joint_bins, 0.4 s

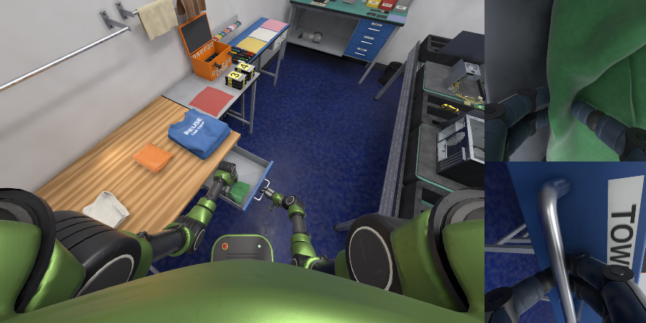R joints 12 -12 72 37 -50 -82, 444 -126 723, 63 71 -31, 21 23 95, 0, tips 0 -5 141, 12 -5 142, -12 -3 143. L joints -21 7 72 5 -67 169, 429 87 733, -41 20 -89, 76 -46 -46, 13, tips 0 14 143, 12 -16 146, -12 -16 146. Torso joints 692. Base. Head 0 60. Camera 100 0 1681, 50 0 -87, 0 -100 0

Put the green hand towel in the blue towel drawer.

128 128 128 128 128 128 0 128 128 128 128 128 128 128 128 128 128 125 139 129 124 128 75 128 132 128 128 124 128 128 124 128 128 128 128 128 128 128
